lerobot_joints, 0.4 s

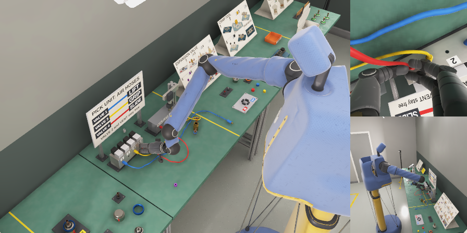R joints 66 32 -107 98 -51 -79 107, 819 -201 46, 74 -33 -58, 62 67 41, 0, tips 0 -11 159, 15 8 161, -15 2 158. Torso joints 909. Camera 312 1094 1699, 17 -68 -71, -97 -24 0
{"j1.pos": 65.6, "j2.pos": 32.1, "j3.pos": -106.9, "j4.pos": 98.1, "j5.pos": -50.9, "j6.pos": -79.0, "j7.pos": 107.2, "grip.pos": 0, "thumb_x.pos": 0.0, "thumb_y.pos": -11.4, "thumb_z.pos": 158.7, "index_x.pos": 15.2, "index_y.pos": 8.2, "index_z.pos": 160.5, "middle_x.pos": -15.2, "middle_y.pos": 2.1, "middle_z.pos": 158.3, "t1.pos": 909.3}

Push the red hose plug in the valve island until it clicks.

{"j1.pos": 64.8, "j2.pos": 32.3, "j3.pos": -105.9, "j4.pos": 98.6, "j5.pos": -51.5, "j6.pos": -80.1, "j7.pos": 107.2, "grip.pos": 0, "thumb_x.pos": 0.0, "thumb_y.pos": -6.3, "thumb_z.pos": 155.9, "index_x.pos": 15.2, "index_y.pos": 2.5, "index_z.pos": 158.0, "middle_x.pos": -15.2, "middle_y.pos": 2.3, "middle_z.pos": 158.4, "t1.pos": 909.2}
